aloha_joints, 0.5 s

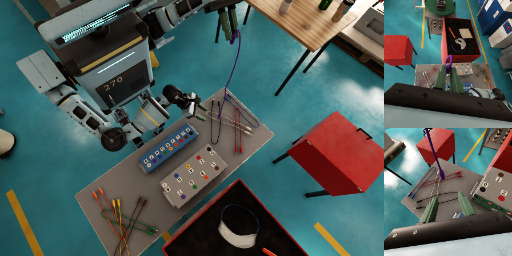R joints 75 -6 -78 93 32 -76 49, 431 212 248, 52 48 -71, 69 -73 2, 47. L joints 144 47 -77 88 -82 97 -147, 443 265 712, 68 -17 -71, -25 -97 0, 11. Torso joints 513. Base. Camera 734 -132 1149, -29 26 -92, 63 77 2
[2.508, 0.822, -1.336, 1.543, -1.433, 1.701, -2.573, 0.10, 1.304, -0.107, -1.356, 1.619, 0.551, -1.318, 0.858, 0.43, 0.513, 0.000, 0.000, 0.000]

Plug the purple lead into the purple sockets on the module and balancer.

[2.508, 0.822, -1.336, 1.543, -1.433, 1.701, -2.573, 0.00, 1.341, -0.265, -1.331, 1.282, 0.585, -1.181, 0.742, 0.43, 0.513, 0.000, 0.000, 0.000]
